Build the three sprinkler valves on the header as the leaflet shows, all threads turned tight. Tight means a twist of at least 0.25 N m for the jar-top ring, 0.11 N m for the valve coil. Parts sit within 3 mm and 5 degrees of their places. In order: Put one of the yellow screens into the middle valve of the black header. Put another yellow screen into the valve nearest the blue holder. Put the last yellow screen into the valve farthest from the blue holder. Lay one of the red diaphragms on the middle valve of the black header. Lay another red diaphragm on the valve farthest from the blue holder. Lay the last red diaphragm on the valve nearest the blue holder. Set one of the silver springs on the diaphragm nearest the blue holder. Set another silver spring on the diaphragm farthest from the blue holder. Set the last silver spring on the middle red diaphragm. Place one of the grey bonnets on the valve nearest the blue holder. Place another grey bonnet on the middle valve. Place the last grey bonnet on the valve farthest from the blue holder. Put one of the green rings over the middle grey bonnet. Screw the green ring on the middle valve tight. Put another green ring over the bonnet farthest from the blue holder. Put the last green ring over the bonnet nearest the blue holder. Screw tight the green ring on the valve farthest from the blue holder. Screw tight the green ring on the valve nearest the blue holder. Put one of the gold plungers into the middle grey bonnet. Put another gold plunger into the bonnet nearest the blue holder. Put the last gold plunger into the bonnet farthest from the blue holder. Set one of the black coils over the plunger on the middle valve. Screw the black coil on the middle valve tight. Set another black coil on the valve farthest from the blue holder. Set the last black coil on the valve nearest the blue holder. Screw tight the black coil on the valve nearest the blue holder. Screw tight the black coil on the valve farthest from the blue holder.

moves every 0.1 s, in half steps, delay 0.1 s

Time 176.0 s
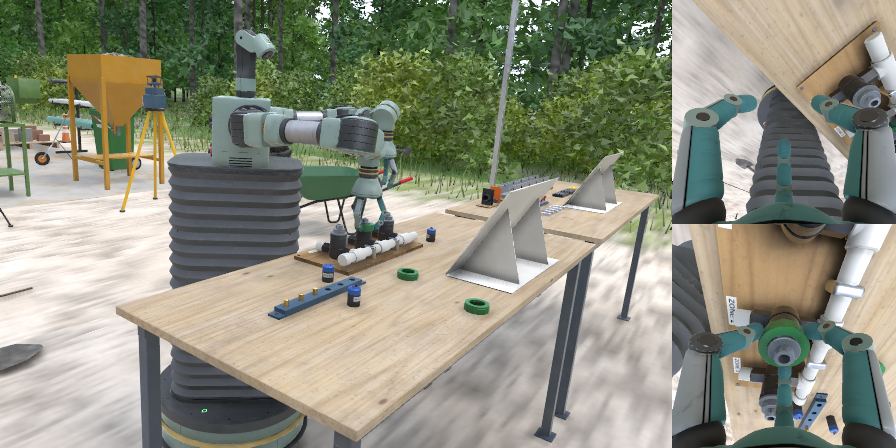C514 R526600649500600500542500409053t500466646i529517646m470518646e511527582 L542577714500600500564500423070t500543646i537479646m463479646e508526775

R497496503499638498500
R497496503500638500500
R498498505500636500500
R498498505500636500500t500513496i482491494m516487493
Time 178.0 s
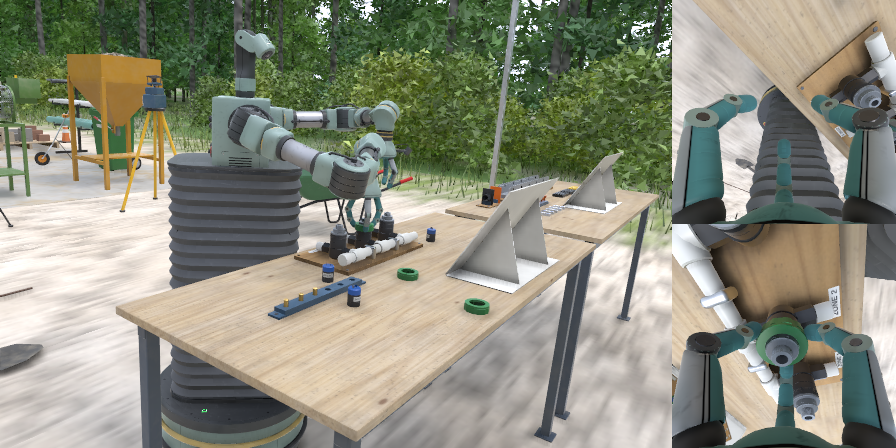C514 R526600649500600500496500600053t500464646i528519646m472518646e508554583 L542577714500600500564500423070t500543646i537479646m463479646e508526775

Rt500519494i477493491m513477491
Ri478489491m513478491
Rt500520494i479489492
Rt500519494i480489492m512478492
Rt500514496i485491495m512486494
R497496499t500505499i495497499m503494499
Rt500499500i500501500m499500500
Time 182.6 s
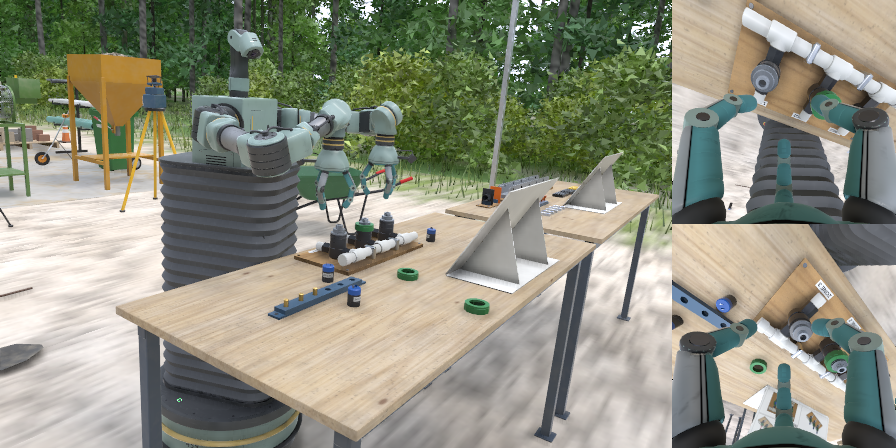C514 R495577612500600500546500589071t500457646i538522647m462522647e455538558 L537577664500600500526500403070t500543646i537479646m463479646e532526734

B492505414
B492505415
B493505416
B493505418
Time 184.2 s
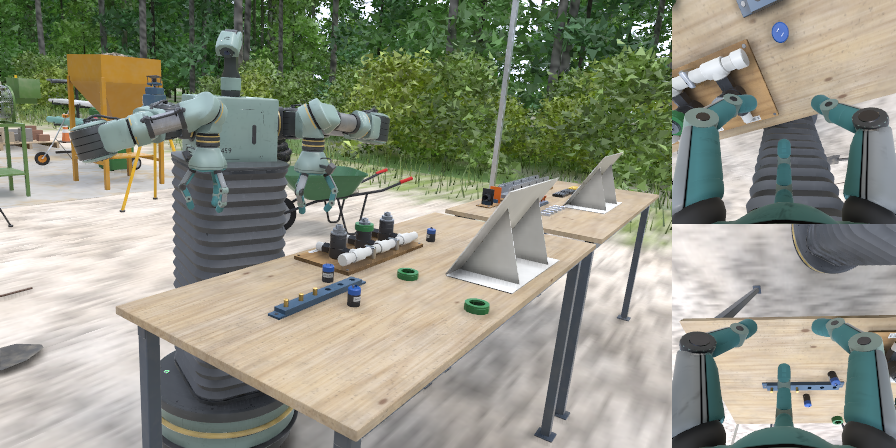C514 R418577588500600500594500535071t500457646i538522647m462522647e353538574 L484577598500600500455500411070t500543646i537479646m463479646e527526654

B501502490
B502504480
B503506471
B504507463
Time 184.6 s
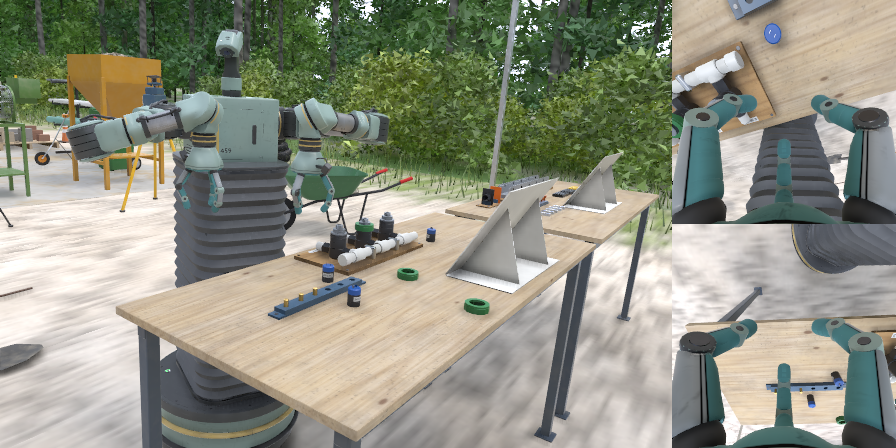C514 R415577588500600500595500532071t500457646i538522647m462522647e350538576 L482577596500600500452500412070t500543646i537479646m463479646e526526651

B504509455
B505510447
B506511440
B507512434
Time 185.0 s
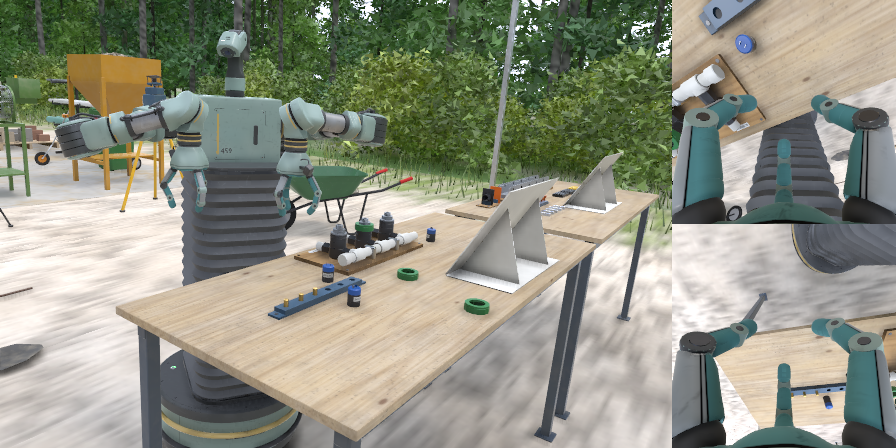C514 R405577588500600500598500520071t500457646i538522647m462522647e338538585 L472577588500600500441500419070t500543646i537479646m463479646e523526636

B507513429
B508514424
B508515420
B508516418
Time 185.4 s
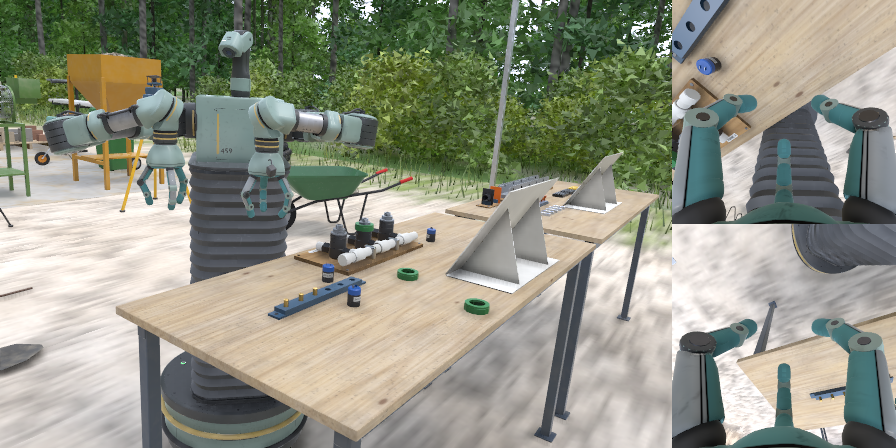C514 R389577591500600500600500499071t500457646i538522647m462522647e323538602 L454577578500600500426500433070t500543646i537479646m463479646e514526615

B508516416
B509516415
B509516414
B509516415
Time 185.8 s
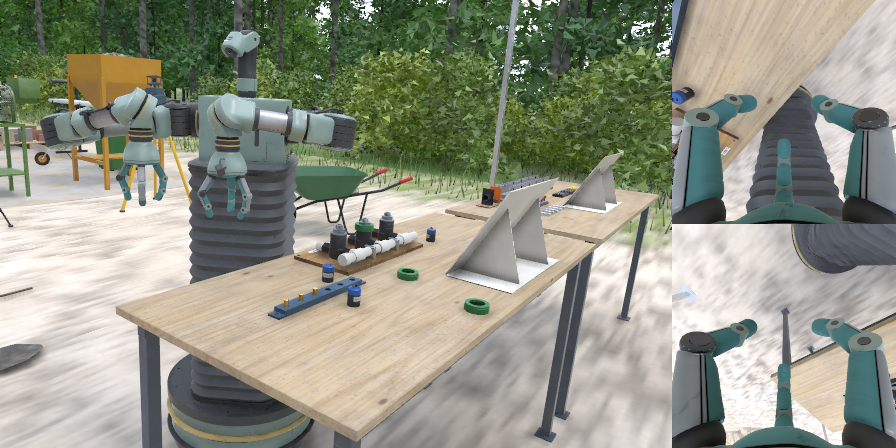C514 R371577600500600500597500475071t500457646i538522647m462522647e309538626 L431577571500600500412500453070t500543646i537479646m463479646e498526592

B509515417
B509515420
B508514424
B507513429
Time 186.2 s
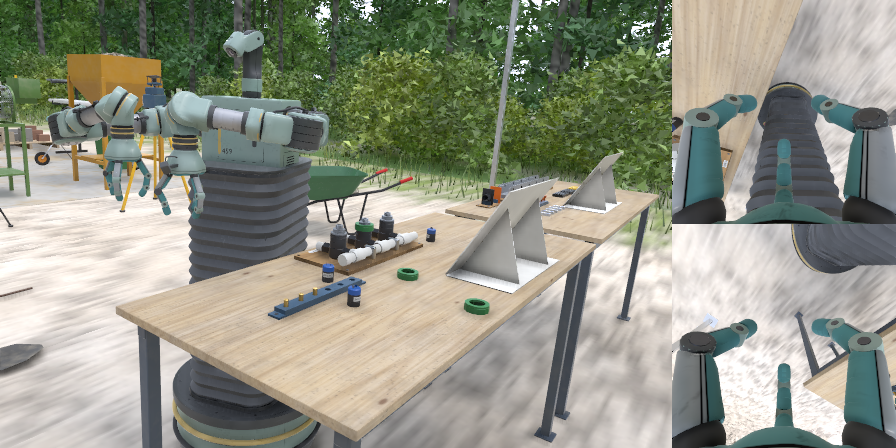C514 R355577612500600500588500453071t500457646i538522647m462522647e301538652 L406577569500600500403500476070t500543646i537479646m463479646e476526574

B506512434
B506512440
B505510446
B505509454
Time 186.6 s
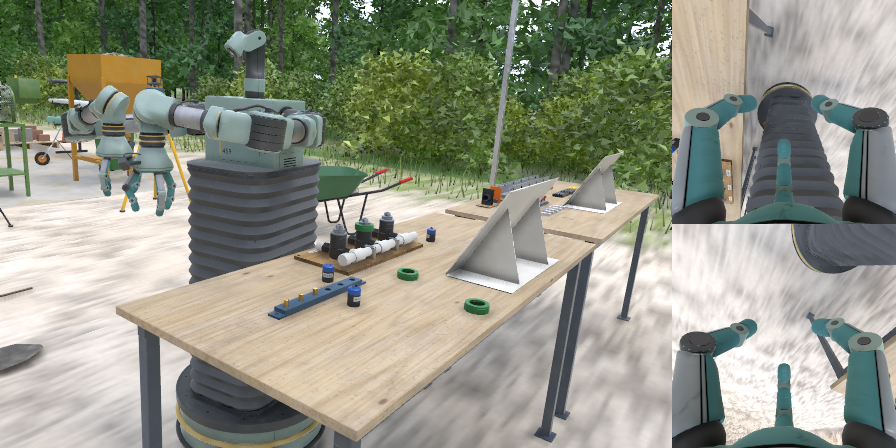C514 R345577624500600500577500436071t500457646i538522647m462522647e300538674 L387577572500600500400500495070t500543646i537479646m463479646e456526563

B504507462
B503506470
B502504479
B501502488
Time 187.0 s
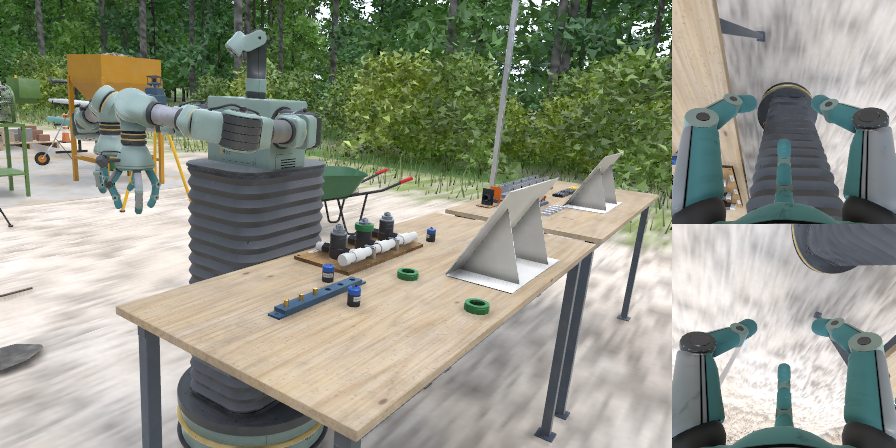C514 R340577632500600500569500428071t500457646i538522647m462522647e301538687 L376577576500600500400500507070t500543646i537479646m463479646e443526559

hold
hold
hold
hold
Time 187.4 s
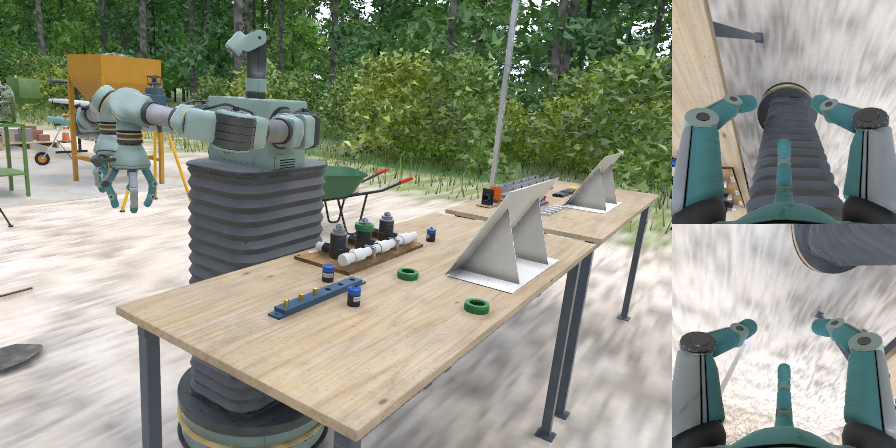C514 R339577634500600500568500426071t500457646i538522647m462522647e302538690 L374577577500600500400500509070t500543646i537479646m463479646e441526558

E504500
E521500
E550500
E583500
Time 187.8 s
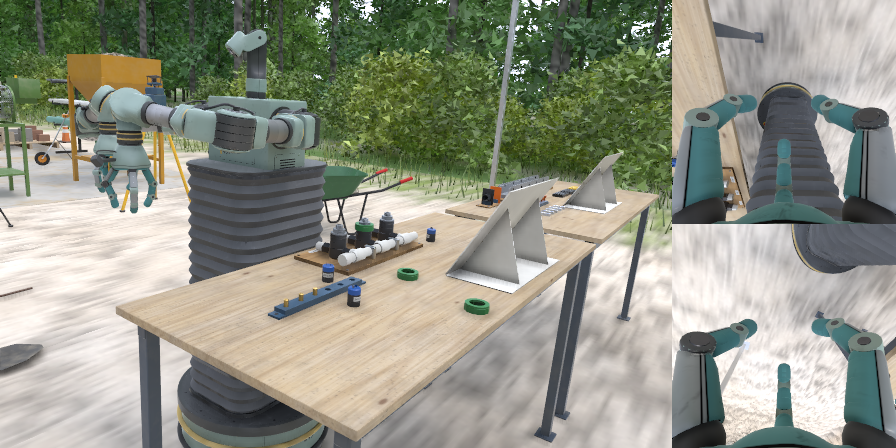C514 R339577634500600500568500426071t500457646i538522647m462522647e302538690 L374577577500600500400500509070t500543646i537479646m463479646e441526558

E615500
E639500
E653500
E657500
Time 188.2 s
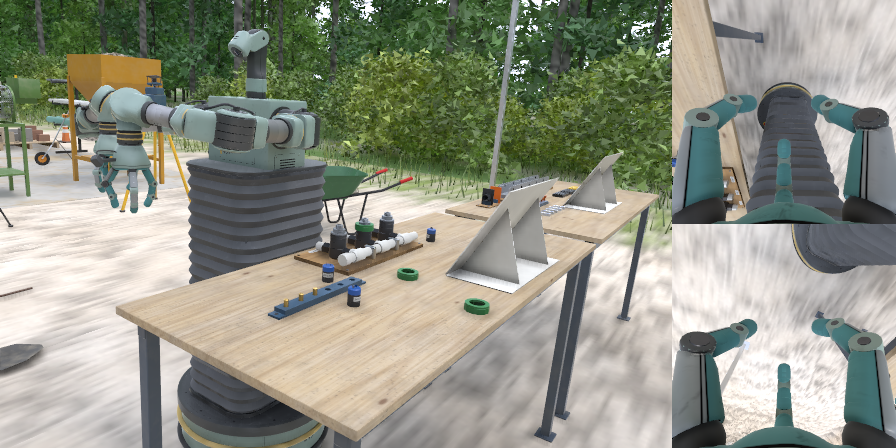C514 R339577634500600500568500426071t500457646i538522647m462522647e302538690 L374577577500600500400500509070t500543646i537479646m463479646e441526558

E649500
E631500
E603500
E568500
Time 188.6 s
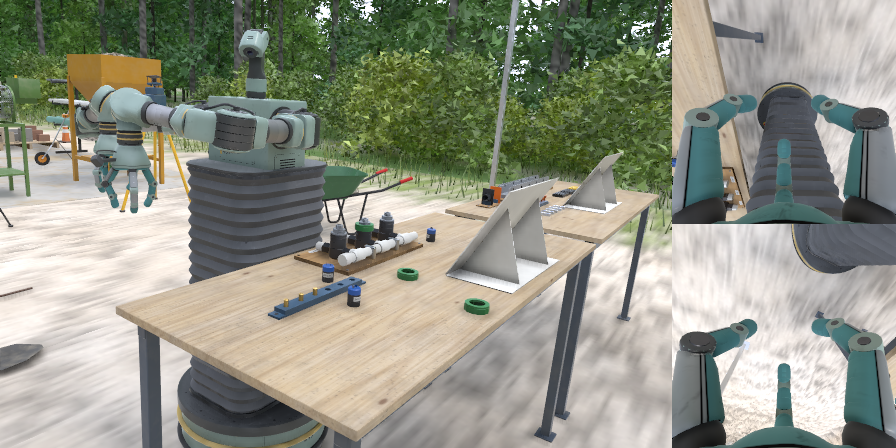C514 R339577634500600500568500426071t500457646i538522647m462522647e302538690 L374577577500600500400500509070t500543646i537479646m463479646e441526558

hold
hold
hold
hold
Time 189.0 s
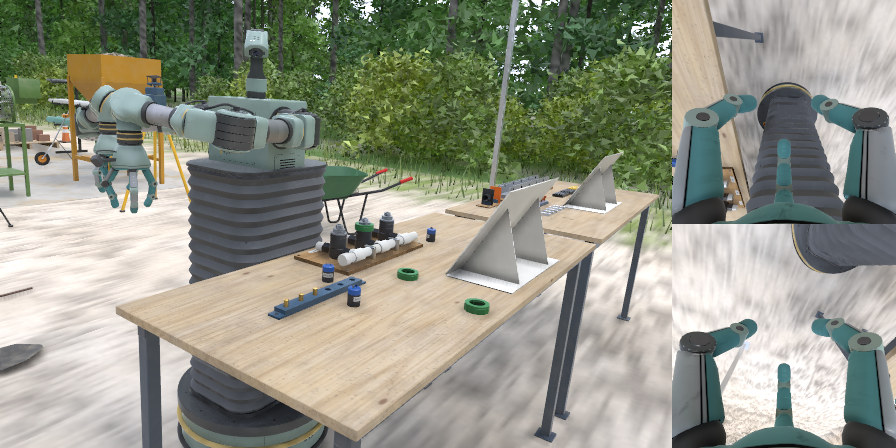C514 R339577634500600500568500426071t500457646i538522647m462522647e302538690 L374577577500600500400500509070t500543646i537479646m463479646e441526558

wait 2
L504498501500498500500
L514500500500492500500
L531502498500484500500
L555504493500472500500
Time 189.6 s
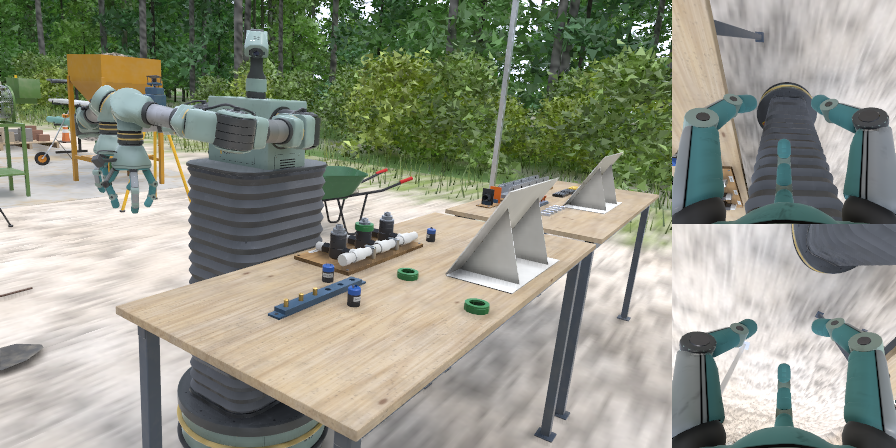C514 R339577634500600500568500426071t500457646i538522647m462522647e302538690 L375577577500600500400500506070t500543646i537479646m463479646e442526558

L580506490500464500500
L607508486500458500500
L625510484500458500500
L642512482500456500500
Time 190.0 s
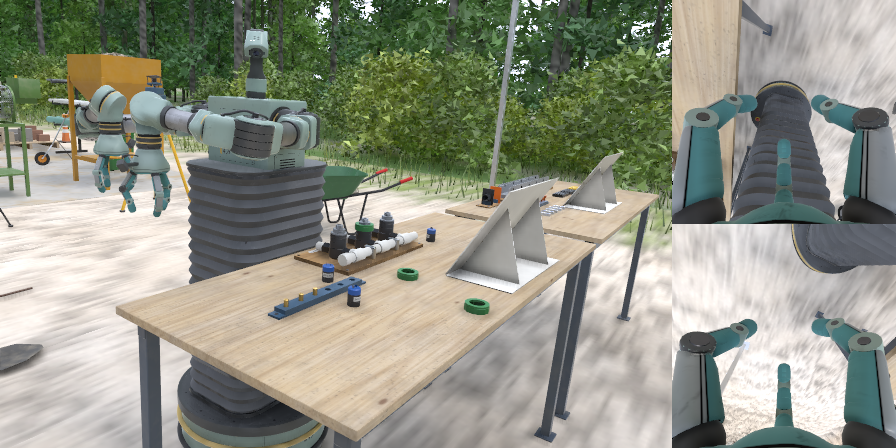C514 R339577634500600500568500426071t500457646i538522647m462522647e302538690 L388579574500600500401500485070t500543646i537479646m463479646e452529554

L650514481500456500500
L656516480500456500500e652532498
L656518480500458500500
L656520482500458498500
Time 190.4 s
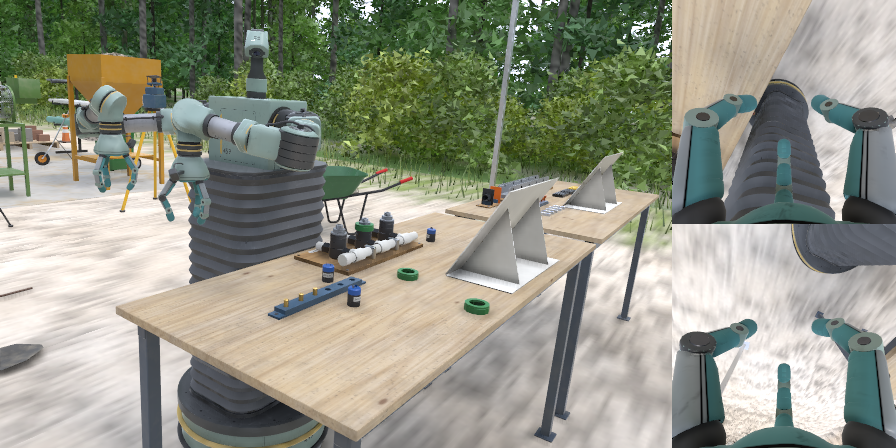C514 R339577634500600500568500426071t500457646i538522647m462522647e302538690 L414581571499600500409499459070t500543646i537479646m463479646e478533551

L656520482500458498500
L656520482502458498500
L656522480500458500500
L656522480500456500500
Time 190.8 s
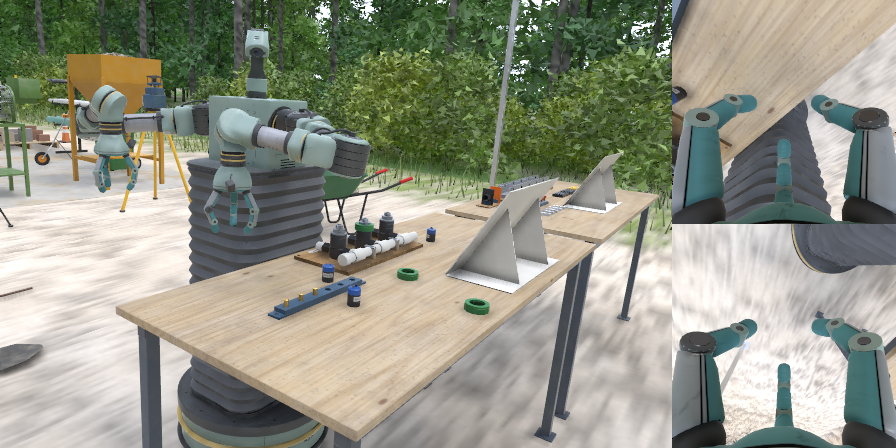C514 R339577634500600500568500426071t500457646i538522647m462522647e302538690 L441585567499600500422500438070t500543646i537479646m463479646e507537556

L656522482500456498500
L656522482500456498500
L656524482500458498500
L654524482500458500500
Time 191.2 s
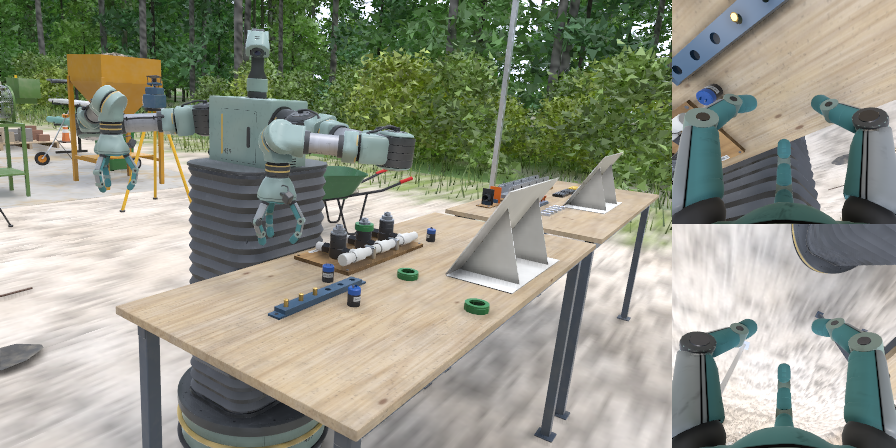C514 R339577634500600500568500426071t500457646i538522647m462522647e302538690 L469590563500600500441500419070t500543646i537479646m463479646e535533572

L654524482500458500500
L654524482498458500500e574454611
L656522480498458500500e561464605
L656522480498456500500
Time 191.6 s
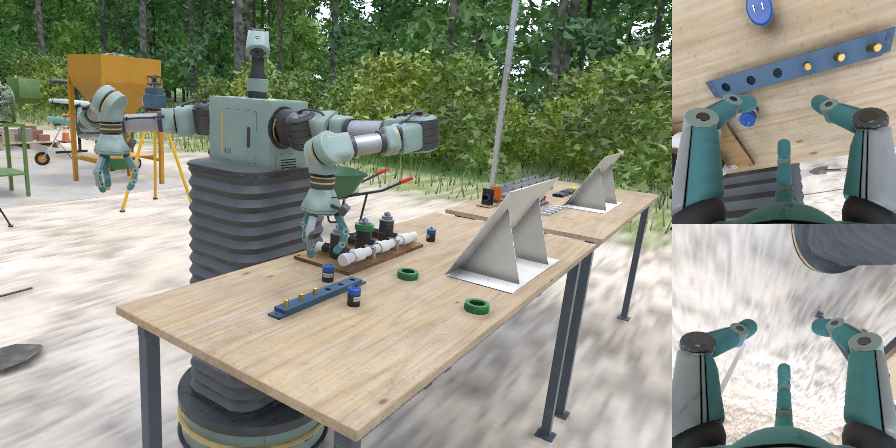C514 R339577634500600500568500426071t500457646i538522647m462522647e302538690 L496595559500600500463500407070t500543646i537479646m463479646e553524593

L656524482500456500500
L653524484500456498500
L654524482500458498500
L654522482500458498500e515498542
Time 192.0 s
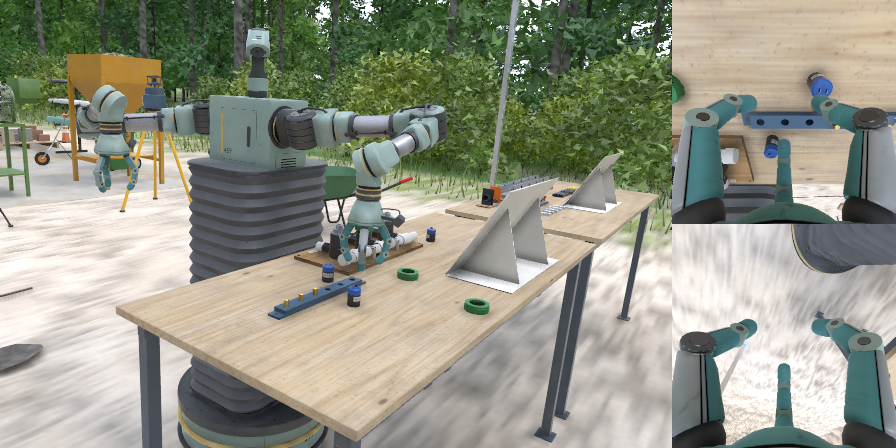C514 R339577634500600500568500426071t500457646i538522647m462522647e302538690 L523599555499600500489500401070t500543646i537479646m463479646e561519609

L656522482500458500500
L656520482498456500500
L654518482498456498500
L654518482498458498500e499516492
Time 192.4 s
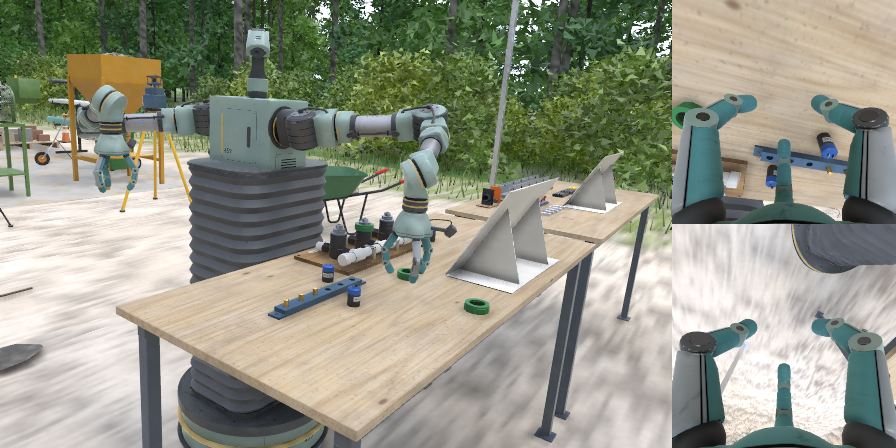C514 R339577634500600500568500426071t500457646i538522647m462522647e302538690 L550604551499600500515500401070t500543646i537479646m463479646e563519615

L652518482500458498500e495528477
L639516484500458498500
L621514486500456498500
L596512489498456498500
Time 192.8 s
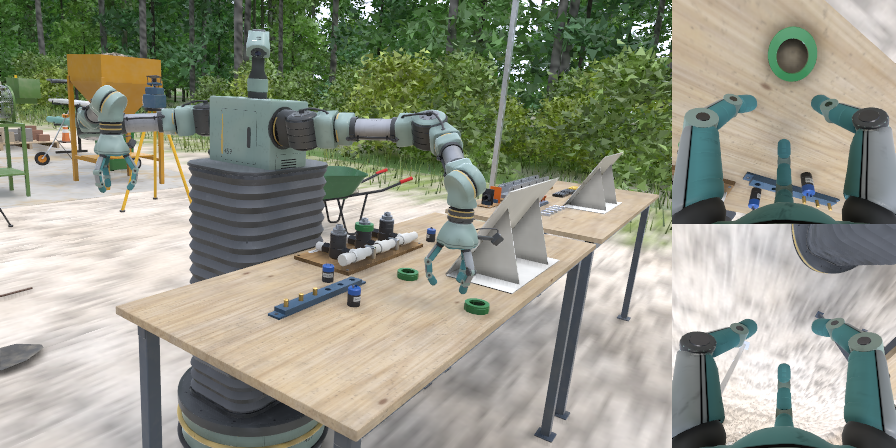C514 R339577634500600500568500426071t500457646i538522647m462522647e302538690 L576608548499600501540501408070t500543646i537479646m463479646e563523613

L574512492498456498500
L551510495498458498500
L533506498498458498500
L518504500500464500500
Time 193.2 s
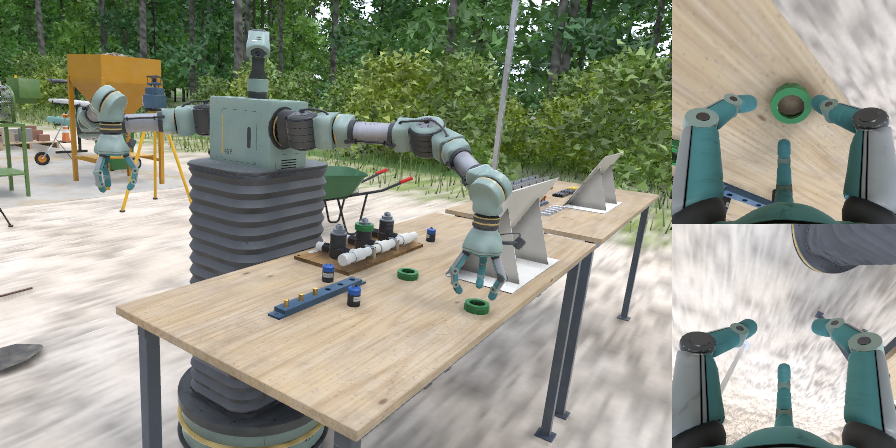C514 R339577634500600500568500426071t500457646i538522647m462522647e302538690 L588610546500600500562500422070t500543646i537479646m463479646e560527606

L510504501500472500500
L504502503500482500500
hold
hold
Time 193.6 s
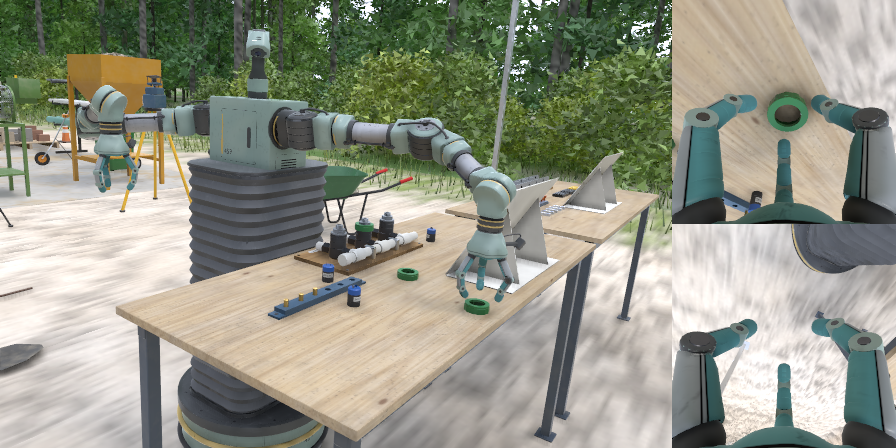C514 R339577634500600500568500426071t500457646i538522647m462522647e302538690 L590611545499600500574500433070t500543646i537479646m463479646e560528604

hold
L500496502
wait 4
L497496504
L495496505
hold
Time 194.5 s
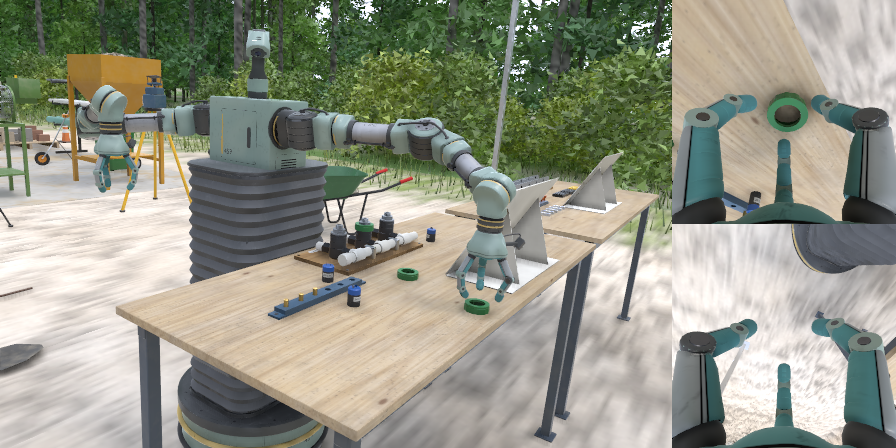C514 R339577634500600500568500426071t500457646i538522647m462522647e302538690 L590611545500600500575500433070t500543646i537479646m463479646e560528604

hold
hold
L495502495
L491508491
